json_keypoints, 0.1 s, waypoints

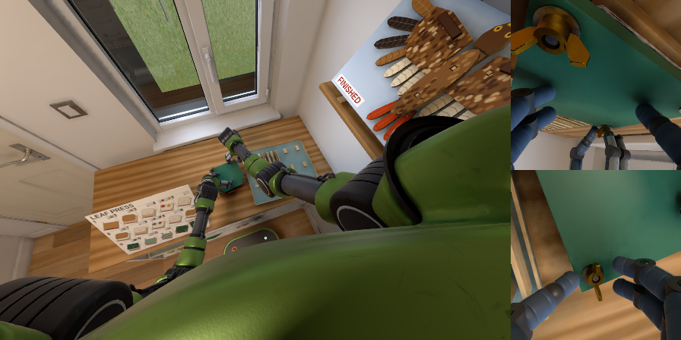R 592 -64 872, 2 30 -96, 5 95 30, 30, tips 0 -24 145, 12 23 146, -12 23 146. L 504 22 870, 33 -54 -77, 80 60 -7, 74, tips 0 46 146, 12 -45 147, -12 -45 147. Base. Head -20 64. Camera 86 -20 1771, 41 -15 -90, -34 -94 0
{"right": {"points": [590.1, -99.0, 986.3, 591.2, -87.5, 864.3, 593.7, -39.8, 879.1], "thumb": [0.0, -24.0, 145.4], "index": [11.5, 23.3, 146.4], "middle": [-11.5, 22.9, 146.3]}, "left": {"points": [463.8, 86.9, 962.4, 541.2, 50.3, 866.1, 466.2, -6.0, 873.1], "thumb": [0.0, 46.3, 145.6], "index": [11.5, -45.3, 146.6], "middle": [-11.5, -44.6, 146.8]}, "base": [0.0, 0.0, 0.000], "head": [-0.343, 1.125]}

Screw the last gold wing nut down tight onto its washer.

{"right": {"points": [592.6, -99.4, 984.0, 593.8, -83.3, 863.4, 595.8, -44.7, 875.3], "thumb": [0.0, -19.0, 145.4], "index": [11.5, 18.0, 146.4], "middle": [-11.5, 18.9, 146.3]}, "left": {"points": [462.1, 86.4, 947.9, 541.4, 53.8, 849.2, 458.9, -8.6, 858.1], "thumb": [0.0, 53.2, 146.4], "index": [11.5, -48.5, 148.5], "middle": [-11.5, -44.9, 146.8]}, "base": [0.0, -0.1, 0.000], "head": [-0.342, 1.125]}
